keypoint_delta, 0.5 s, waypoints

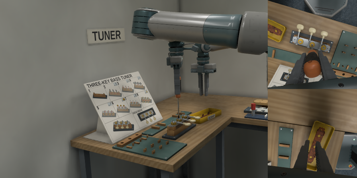R 366 348 1577, 0 100 0, 81 0 -58, 18. L 187 274 1329, 0 100 0, -20 0 -98, 33. Base. Camera 475, -1 19 98, 100 6 0

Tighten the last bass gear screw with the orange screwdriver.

R500500500500500501500500500 L500503501505500508496500490 B501499500
